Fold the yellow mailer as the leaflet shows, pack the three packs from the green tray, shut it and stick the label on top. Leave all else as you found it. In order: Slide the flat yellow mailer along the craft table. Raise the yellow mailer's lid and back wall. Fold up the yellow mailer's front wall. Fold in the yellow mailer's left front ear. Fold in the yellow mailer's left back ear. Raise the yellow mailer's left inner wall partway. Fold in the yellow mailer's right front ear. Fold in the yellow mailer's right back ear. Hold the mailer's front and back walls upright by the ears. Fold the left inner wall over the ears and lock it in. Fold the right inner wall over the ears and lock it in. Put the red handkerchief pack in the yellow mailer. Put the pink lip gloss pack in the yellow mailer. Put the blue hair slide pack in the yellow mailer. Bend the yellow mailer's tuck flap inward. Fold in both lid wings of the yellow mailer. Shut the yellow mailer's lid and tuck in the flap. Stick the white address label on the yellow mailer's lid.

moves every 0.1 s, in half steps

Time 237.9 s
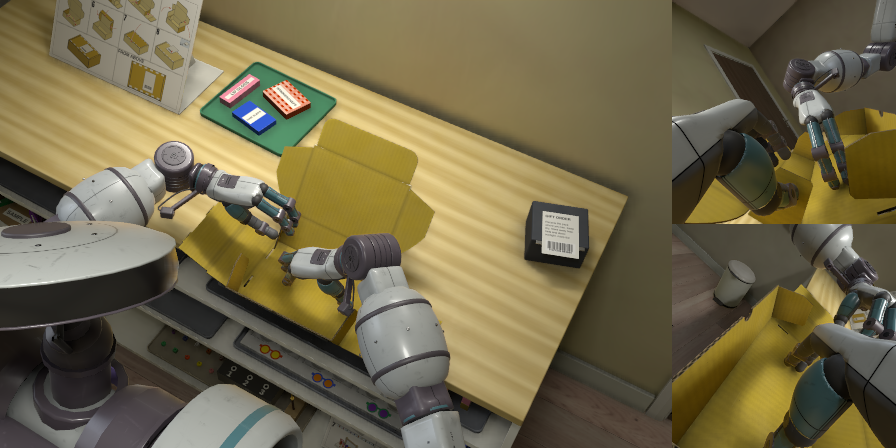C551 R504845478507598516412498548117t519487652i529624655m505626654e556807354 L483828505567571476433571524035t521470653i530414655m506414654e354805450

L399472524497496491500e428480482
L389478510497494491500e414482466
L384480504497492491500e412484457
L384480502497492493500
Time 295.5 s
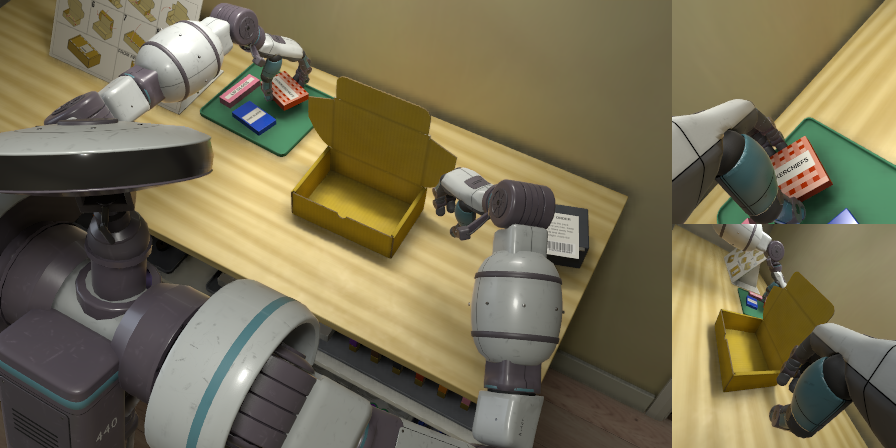C551 R568802492493599516464483592029t522533653i530583655m506583654e572802361 L484833621500600500418500443069t521491654i530401655m506401654e395771518

L478412448500512500500e421492497
L471422428498518500500e408498491
L463438413498524500500e403502486
L459458402498530500500e404506480
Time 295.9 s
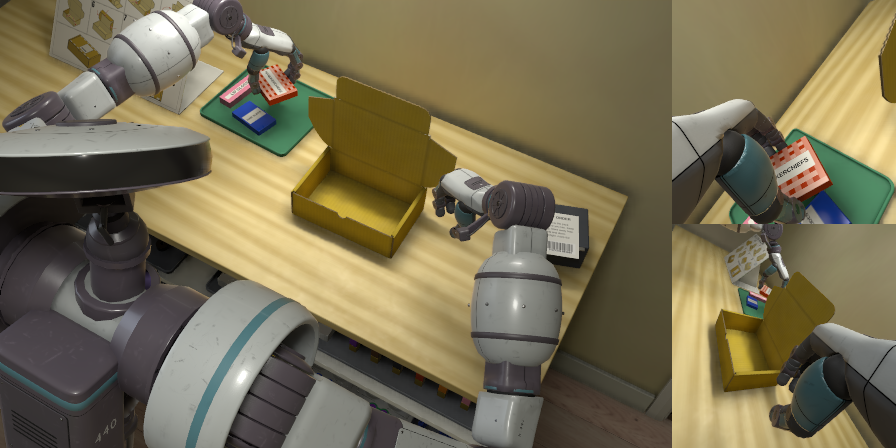C551 R568803492493599516464483592029t522533653i530583655m506583654e571802361 L478819605499600501411500454069t521491654i530401655m506401654e376771517

L460472398498534500500e409504475
L460486394496538499500e417504472
L471498390496540499500e431506475
L492502389496542499500
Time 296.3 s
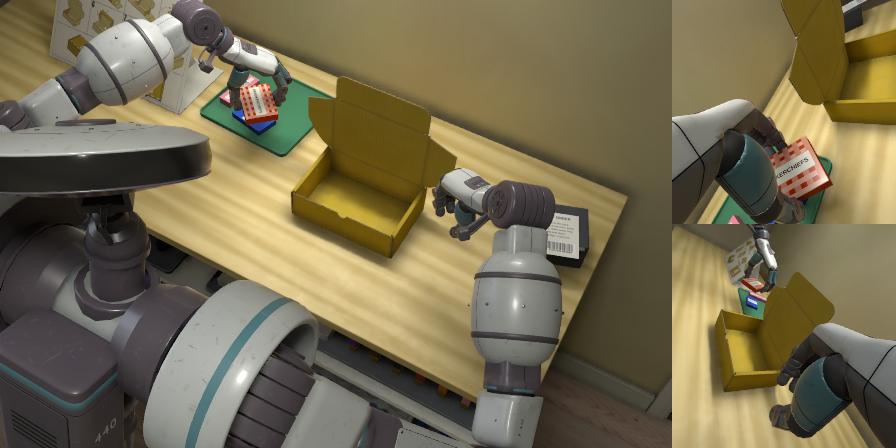C551 R568802492493599516464483592029t522533653i530583655m506583654e571802361 L471816587500600501403500475069t521491654i530401655m506401654e359772511

L523504396498540500500
L553504407498536500500
L578506417496534501500
L593504426496530501500
